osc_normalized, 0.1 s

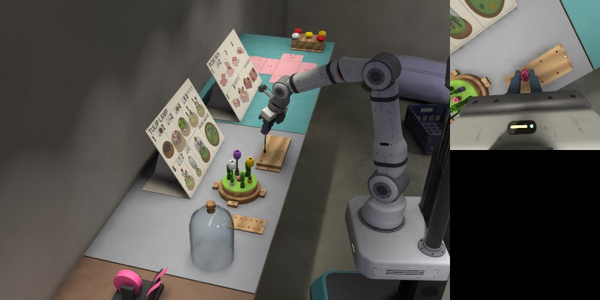R 475 -285 129, 26 -23 -94, -65 -76 0, 17. Camera 546 1463 1209, 4 -83 -56, -100 -4 -1

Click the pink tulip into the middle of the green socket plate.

[-0.002, 0.014, 0.067, 0.000, 0.000, 0.000, 0.74]
